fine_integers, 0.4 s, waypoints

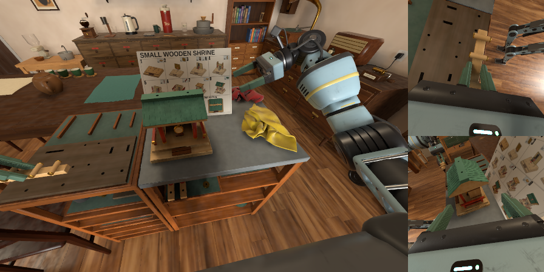R 657 -217 1028, 14 88 -45, 99 -16 -1, 110. L 481 427 906, 0 -61 -79, -100 -1 0, 21. Base. Head -10 46. Camera 217 -14 1233, 68 -12 -72, -17 -98 0
65654,-21738,102799,-16834,-14272,-10323,11000,48080,42678,90597,18554,-18347,6250,2070,0,0,0,-1747,8029

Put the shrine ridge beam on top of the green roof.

65668,-21760,102730,-16838,-14267,-10319,11000,50746,35746,96704,18550,-18347,6259,2,2,-3,-1,-1747,8032
